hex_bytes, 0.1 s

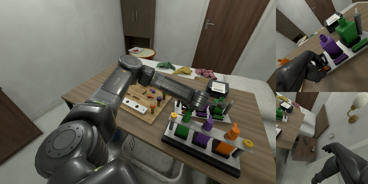R 483 207 -149, 0 100 0, 81 0 59, 96, tips 15 -12 123, 21 106 124, 4 106 125, -13 107 122, -28 104 102. L 278 507 454, 2 100 8, -29 8 -95, 12, tips 15 -33 124, 23 -61 125, 6 -60 125, -10 -41 65, -22 -39 59. Base. Head 54 37. Camera 1397, -2 62 78, 100 3 0

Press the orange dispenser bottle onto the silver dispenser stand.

8008048018008008000008008008008008008008008008008008008008008008008017FB7C1800800800DFE800800800800800800800800800800800800800800800800800800800800
